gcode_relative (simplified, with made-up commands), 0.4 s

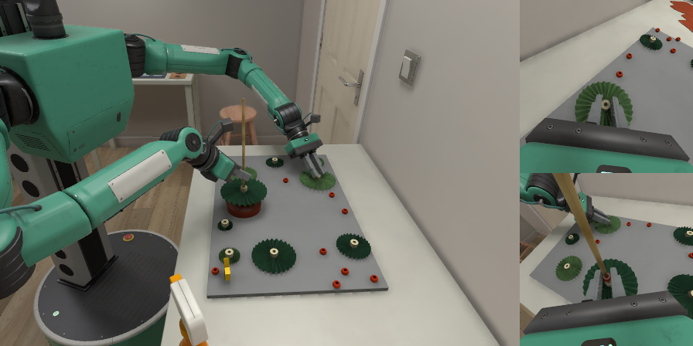R 571 -1 122, 44 63 -64, 82 -57 0, 16. L 741 207 38, 63 -44 -64, -57 -82 0, 17. Base. Camera 829 -668 591, -25 80 -55, 95 32 2

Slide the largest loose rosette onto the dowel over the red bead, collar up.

T1 G91 G1 X-0.2 Y0.3 Z-21.9 A0.0 B0.0 C0.0 S14.4
T2 G91 G1 X-1.6 Y-2.3 Z24.7 A0.0 B0.0 C0.0 S16.2
